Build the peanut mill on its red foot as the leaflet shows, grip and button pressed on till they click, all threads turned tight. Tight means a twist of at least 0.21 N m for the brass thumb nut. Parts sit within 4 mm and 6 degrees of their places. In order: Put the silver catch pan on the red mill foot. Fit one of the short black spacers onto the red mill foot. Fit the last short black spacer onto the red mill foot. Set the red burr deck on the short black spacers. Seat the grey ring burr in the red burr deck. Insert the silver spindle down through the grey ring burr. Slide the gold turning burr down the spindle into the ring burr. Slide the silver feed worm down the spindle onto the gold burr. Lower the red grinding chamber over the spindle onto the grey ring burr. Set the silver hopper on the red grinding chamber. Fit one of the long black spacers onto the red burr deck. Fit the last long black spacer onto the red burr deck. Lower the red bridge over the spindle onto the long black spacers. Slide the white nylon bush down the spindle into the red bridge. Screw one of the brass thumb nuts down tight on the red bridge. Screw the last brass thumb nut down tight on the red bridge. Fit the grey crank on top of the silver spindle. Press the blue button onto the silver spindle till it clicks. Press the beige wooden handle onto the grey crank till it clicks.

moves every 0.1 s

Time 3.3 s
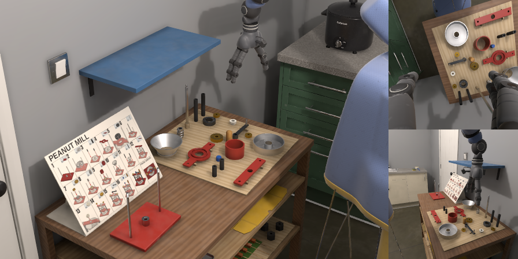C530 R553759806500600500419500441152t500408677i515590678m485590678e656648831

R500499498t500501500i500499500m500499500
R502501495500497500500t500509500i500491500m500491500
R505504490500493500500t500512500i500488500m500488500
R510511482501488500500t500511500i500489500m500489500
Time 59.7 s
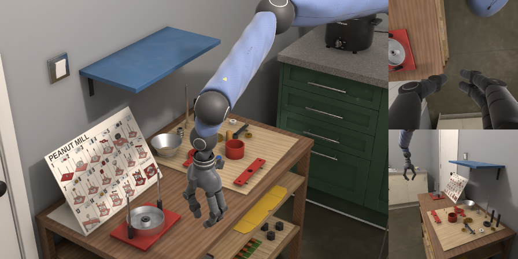C530 R505774594500600500573500432025t500476677i515523678m485523678e560654681

hold
hold
hold
hold
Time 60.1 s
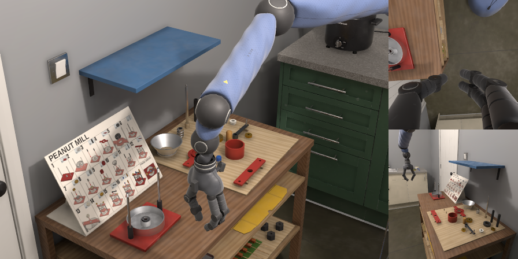C530 R505775593500600500574500432025t500476677i515523678m485523678e561654681

hold
hold
hold
hold
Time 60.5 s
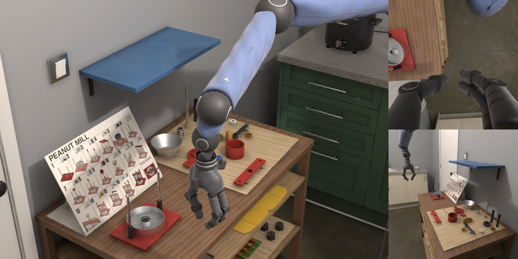C530 R506774594500600500573500432025t500476677i515523678m485523678e560653682

hold
R505503510500501501500t500492500i500508500m500508500
R510508523500502502500t500484500i500516500m500516500
R515514537500504503500t500477500i500523500m500523500
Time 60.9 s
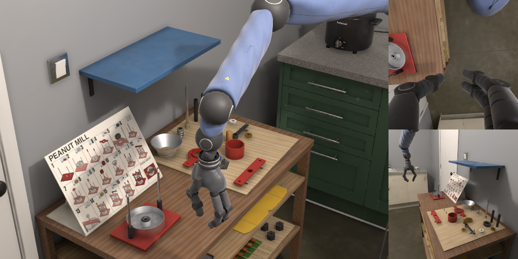C530 R508777600498600500572502431045t500465677i515533678m485533678e558654689

R518519545500506505500t500474500i500527500m500527500
R520522549499508508500t500473500i500528500m500528500
R522523550499511510500t500480500e494510558
R522523551499514512500i500512500m500512500e497511555
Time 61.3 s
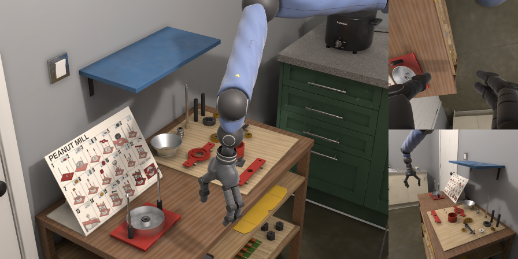C530 R516787623484599500560510421103t500436677i515562678m485562678e553657714

R523523551498516514500e499513553
R523524552496517516500
R522524552495518517500
R522524552495517516500
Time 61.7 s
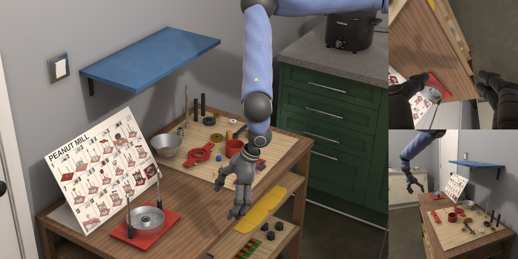C530 R523797643464593501537515408108t500434677i515565678m485565678e554664737

R522525551494514515500e508522540
R522524552494512513500e510521541
R522523551495510511500e511521541
R520523548496507508500e513520541
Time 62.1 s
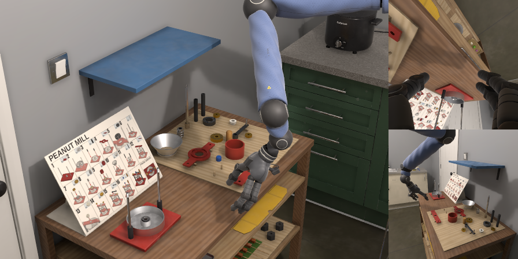C530 R533809669445584501514511402108t500434677i515565678m485565678e557673755

R517519542497505506500e513515537
R513514531e510509528
R509508520500501502500e506504519
R505504510e503501510
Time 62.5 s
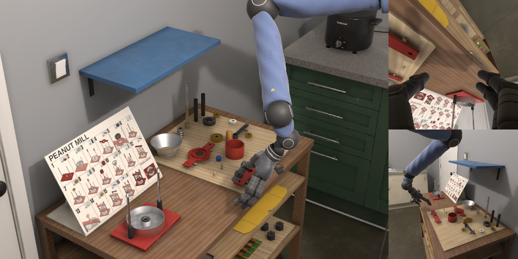C530 R537815682441581502510509401108t500434677i515565678m485565678e561677767

R503500502500500500500
hold
hold
hold
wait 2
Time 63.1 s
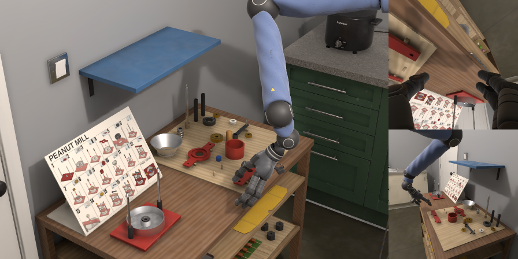C530 R537815682441581502510509401108t500434677i515565678m485565678e561677768

hold
R501498499
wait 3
Re503505507
Re509516515
Re514525522
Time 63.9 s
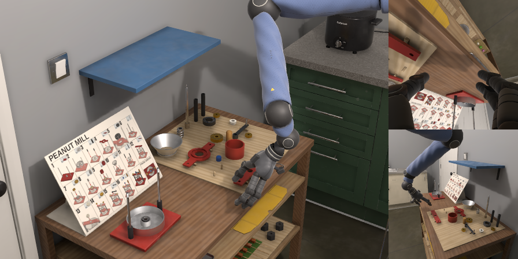C530 R537815682442581502510509401108t500434677i515565678m485565678e563680771

Re516527523
R501499500e517527522
Re516524520
Re517524518
